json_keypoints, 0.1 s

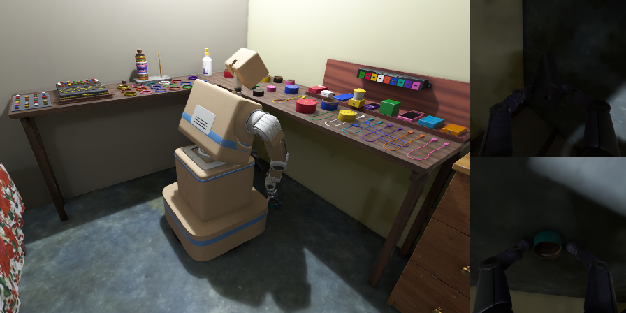R 413 -83 18, 32 12 -94, -35 94 0, 62, tips 0 -40 146, 0 39 146. L 454 212 201, 55 27 -79, -77 -21 -60, 42, tips 0 30 146, 0 -29 146. Base. Camera -596 -1046 1142, 50 71 -49, 83 -56 3
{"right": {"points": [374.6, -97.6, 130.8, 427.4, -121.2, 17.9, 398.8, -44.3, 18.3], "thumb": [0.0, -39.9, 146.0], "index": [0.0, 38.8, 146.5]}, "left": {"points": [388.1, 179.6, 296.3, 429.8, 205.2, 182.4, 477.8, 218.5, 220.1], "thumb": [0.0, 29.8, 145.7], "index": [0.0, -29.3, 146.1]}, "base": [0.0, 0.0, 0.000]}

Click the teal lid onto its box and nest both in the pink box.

{"right": {"points": [376.0, -97.4, 130.8, 428.7, -120.8, 18.0, 400.3, -44.3, 18.3], "thumb": [0.0, -39.7, 146.0], "index": [0.0, 38.7, 146.6]}, "left": {"points": [387.8, 179.4, 296.5, 435.4, 206.7, 187.2, 472.1, 216.8, 216.1], "thumb": [0.0, 10.1, 139.7], "index": [0.0, 1.5, 134.3]}, "base": [0.2, 0.0, 0.001]}
